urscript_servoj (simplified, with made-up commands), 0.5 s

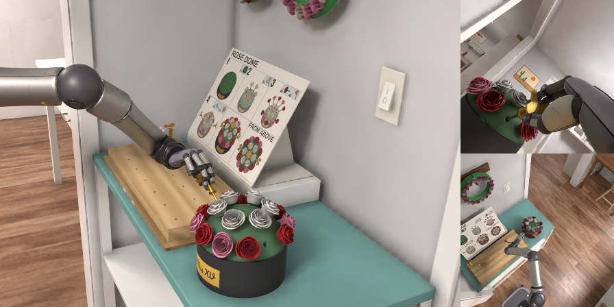R joints 104 40 34 84 -145 -110 141, 532 -437 989, 14 -82 -55, -1 -55 83, 6, tips 13 28 104, 20 48 104, 5 44 104, -8 36 47. Torso joints 798. Base. Camera 90 -1396 1503, 42 82 -39, 89 -45 3
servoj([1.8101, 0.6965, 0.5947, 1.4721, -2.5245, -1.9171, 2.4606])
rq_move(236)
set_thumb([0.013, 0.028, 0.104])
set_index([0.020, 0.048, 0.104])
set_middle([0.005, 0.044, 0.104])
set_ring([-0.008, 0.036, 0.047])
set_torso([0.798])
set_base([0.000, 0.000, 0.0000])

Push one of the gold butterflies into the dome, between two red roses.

servoj([1.8043, 0.6829, 0.5524, 1.4360, -2.5029, -1.8703, 2.4828])
rq_move(255)
set_thumb([0.013, 0.040, 0.101])
set_index([0.019, 0.042, 0.103])
set_middle([0.005, 0.042, 0.103])
set_ring([-0.008, 0.035, 0.047])
set_base([0.000, 0.000, -0.0001])
